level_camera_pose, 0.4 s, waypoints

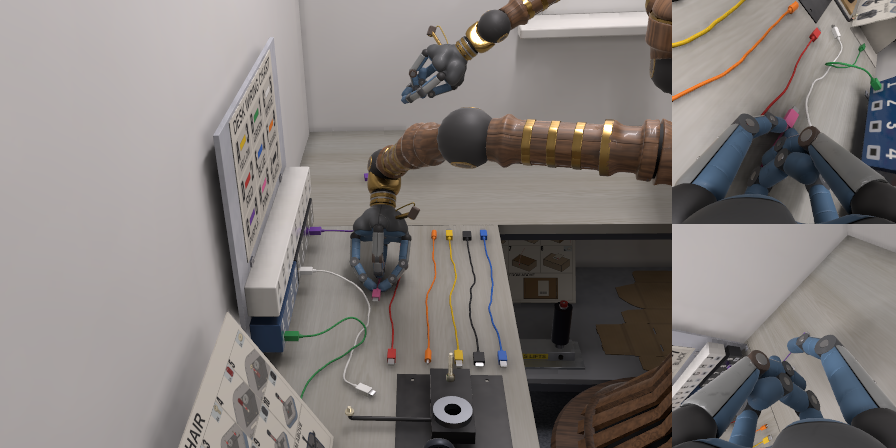R 150 718 1963, -78 63 7, 62 78 -6, 0, tips 0 24 139, 20 0 179, 0 -25 99, -20 0 179. L 37 950 1412, -12 67 -73, -10 -74 -66, 0, tips 0 -24 139, 11 3 176, 0 24 101, -11 3 176. Base. Camera 962, -3 49 87, 100 6 0
R538679741422563507562578494000t500500500i500500500m500500500r500500500 L509737603488567427490426434000t500500500i500500500m500500500r500500500 B500500500

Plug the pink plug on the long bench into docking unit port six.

R537680741t500510482m500500512r500501499 L509736601489568427489427433000t500490482i484491489m500501510r517491489
